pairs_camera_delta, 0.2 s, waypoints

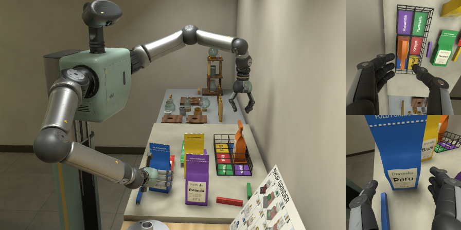R -72 254 1506, 30 12 95, 95 9 -31, 116, tips 0 -68 145, 23 65 147, 0 65 146, -23 66 146. L 336 -31 1769, 1 95 32, -100 -1 6, 38, tips 0 29 145, 23 -27 147, 0 -27 147, -23 -27 146. Base. Camera 821, -1 -95 -32

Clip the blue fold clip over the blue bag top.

R: position x=-1 y=-1 z=-2 rotation rx=-0.4 ry=-0.2 rz=-0.2 grip=+1 thumb thumb_x=+0 thumb_y=-1 thumb_z=+0 index index_x=+0 index_y=+0 index_z=+0 middle middle_x=+0 middle_y=+0 middle_z=+0 ring ring_x=+0 ring_y=+0 ring_z=+0 | L: position x=+0 y=+0 z=+1 grip=+1 thumb thumb_x=+0 thumb_y=+0 thumb_z=+0 index index_x=+0 index_y=+0 index_z=+0 middle middle_x=+0 middle_y=+0 middle_z=+0 ring ring_x=+0 ring_y=+0 ring_z=+0 | base forward=+0 left=+0 turn_left=+0.0
